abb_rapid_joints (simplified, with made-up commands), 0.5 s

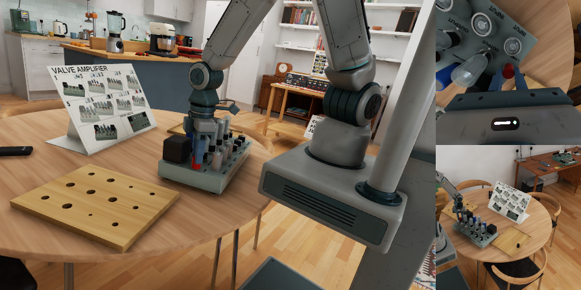R joints -72 33 -37 128 39 30 128, 352 253 826, 0 -1 -100, -85 53 -1, 25. Torso joints 483. Base. Camera -99 772 1128, 56 -75 -35, -77 -63 13
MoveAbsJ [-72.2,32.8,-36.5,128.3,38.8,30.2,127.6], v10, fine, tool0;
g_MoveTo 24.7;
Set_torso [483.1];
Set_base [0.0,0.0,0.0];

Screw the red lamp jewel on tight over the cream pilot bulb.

MoveAbsJ [-72.4,32.9,-36.6,128.3,38.9,30.3,128.1], v10, fine, tool0;
g_MoveTo 39.7;
Set_base [0.1,0.0,0.0];
